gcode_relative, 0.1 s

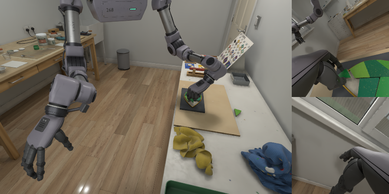R 575 -423 173, 14 -1 -99, 61 -79 10, 96, tips 15 -12 123, 26 105 124, 5 106 125, -16 106 122, -40 102 103. L 370 308 57, -1 -3 -100, 22 97 -3, 6, tips 15 -32 124, 22 -62 125, 5 -45 64, -12 -42 57, -28 -39 52. Base. Camera 988 -334 620, -74 39 -55, 46 89 2

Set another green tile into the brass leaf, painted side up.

T2 G91 G1 X-0.4 Y0.3 Z-1.1 A-0.2 B-0.2 C0.5 S0.0
